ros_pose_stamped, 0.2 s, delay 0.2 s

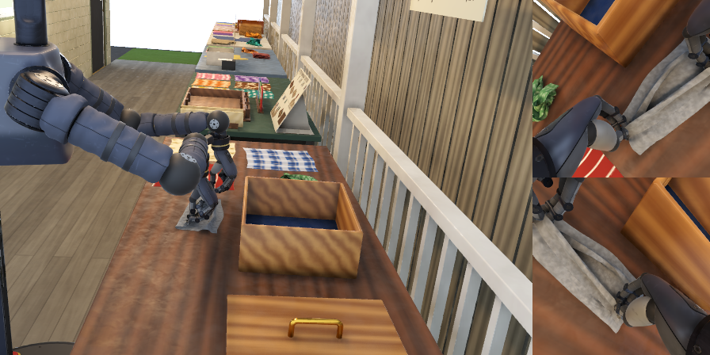R 455 7 27, -47 12 -88, 85 -23 -48, 0, tips 18 48 122, 23 58 126, 5 47 121, -11 43 56, -22 42 51. L 558 188 41, -40 25 -88, -75 46 47, 0, tips 15 -43 123, 23 -53 124, 6 -53 125, -10 -43 56, -22 -42 51. Base. Camera 152 -1453 686, 32 89 -33, 95 -31 8
right_pose: {position: {x: 0.4546, y: 0.0069, z: 0.0266}, orientation: {x: -0.769, y: -0.590, z: 0.153, w: 0.195}}
right_gripper: {position: 0.0000}
right_thumb: {thumb_x: 0.0178, thumb_y: 0.0479, thumb_z: 0.1215}
right_index: {index_x: 0.0232, index_y: 0.0581, index_z: 0.1261}
right_middle: {middle_x: 0.0049, middle_y: 0.0468, middle_z: 0.1209}
right_ring: {ring_x: -0.0105, ring_y: 0.0426, ring_z: 0.0558}
right_little: {little_x: -0.0220, little_y: 0.0417, little_z: 0.0509}
left_pose: {position: {x: 0.5584, y: 0.1880, z: 0.0414}, orientation: {x: 0.475, y: -0.845, z: -0.214, w: 0.118}}
left_gripper: {position: 0.0000}
left_thumb: {thumb_x: 0.0153, thumb_y: -0.0429, thumb_z: 0.1227}
left_index: {index_x: 0.0227, index_y: -0.0531, index_z: 0.1245}
left_middle: {middle_x: 0.0056, middle_y: -0.0530, middle_z: 0.1245}
left_ring: {ring_x: -0.0101, ring_y: -0.0427, ring_z: 0.0562}
left_little: {little_x: -0.0218, little_y: -0.0417, little_z: 0.0509}
base: {forward: 0.0000, left: 0.0000, turn_left: 0.000}

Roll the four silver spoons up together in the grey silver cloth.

right_pose: {position: {x: 0.4591, y: 0.0048, z: 0.0193}, orientation: {x: -0.766, y: -0.588, z: 0.161, w: 0.204}}
right_thumb: {thumb_x: 0.0210, thumb_y: 0.0796, thumb_z: 0.1006}
right_index: {index_x: 0.0194, index_y: 0.0340, index_z: 0.1148}
right_middle: {middle_x: 0.0049, middle_y: 0.0352, middle_z: 0.1141}
right_ring: {ring_x: -0.0107, ring_y: 0.0428, ring_z: 0.0555}
right_little: {little_x: -0.0215, little_y: 0.0417, little_z: 0.0508}
left_pose: {position: {x: 0.5618, y: 0.1848, z: 0.0310}, orientation: {x: 0.477, y: -0.840, z: -0.224, w: 0.125}}
left_gripper: {position: 0.0005}
left_thumb: {thumb_x: 0.0209, thumb_y: -0.0797, thumb_z: 0.0997}
left_index: {index_x: 0.0194, index_y: -0.0343, index_z: 0.1152}
left_middle: {middle_x: 0.0046, middle_y: -0.0340, middle_z: 0.1131}
left_ring: {ring_x: -0.0107, ring_y: -0.0422, ring_z: 0.0557}
left_little: {little_x: -0.0214, little_y: -0.0417, little_z: 0.0508}
base: {forward: 0.0001, left: 0.0000, turn_left: 0.000}
